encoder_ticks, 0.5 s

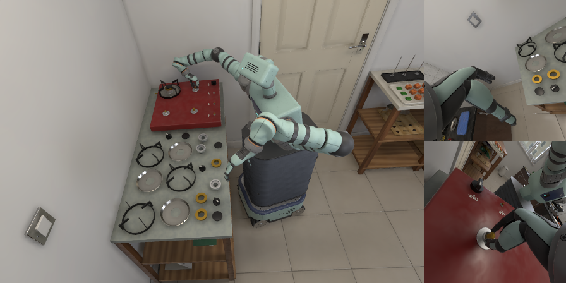R joints 84 97 -92 62 -105 139 -31, 381 -580 84, 1 1 -100, -74 68 -1, 9, tips 13 24 104, 13 54 105, 6 36 62. L joints 62 134 -19 106 144 -93 59, 400 426 385, 0 0 -100, -97 -26 0, 81, tips 13 10 103, 18 -89 104, 3 -90 105. Torso joints 156. Base. Camera 564 926 1118, -11 -67 -73, -96 26 -9
3003,3149,999,2750,856,3631,1699,9,13,24,104,13,54,105,6,36,62,2755,3568,1828,3259,3685,985,2720,81,13,10,103,18,-89,104,3,-90,105,156,0,0,2048

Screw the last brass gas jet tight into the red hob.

3132,3191,916,3033,523,3581,1269,9,13,25,104,12,55,105,5,36,62,2756,3569,1827,3260,3685,985,2720,81,13,10,103,18,-89,104,3,-90,105,156,0,0,2048
